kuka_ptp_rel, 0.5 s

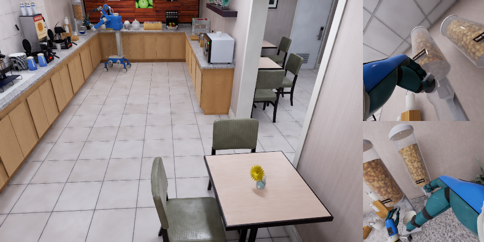R joints 37 65 19 114 -92 79 -104, 527 -262 1341, 22 86 -46, 97 -25 1, 96, tips 15 -12 123, 21 106 124, 4 106 125. L joints 52 25 -63 94 -69 -89 103, 668 37 1148, 98 18 0, 3 -20 -98, 5, tips 18 -36 124, 20 -58 125, 5 -55 124. Torso joints 635. Base. Camera -2047 6165 2000, 5 -87 -49, -100 -7 1

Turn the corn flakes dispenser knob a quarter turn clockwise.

R: PTP_REL {A1 0.00, A2 0.01, A3 -0.01, A4 0.08, A5 -0.02, A6 -0.01, A7 0.06}
L: PTP_REL {A1 2.24, A2 7.18, A3 -4.01, A4 5.07, A5 3.27, A6 6.69, A7 -11.18}
L: GRIP(0.0)
L: SET_thumb({thumb_x -1.1, thumb_y 0.2, thumb_z 0.1})
L: SET_middle({middle_x -0.1, middle_y -0.3, middle_z 1.5})
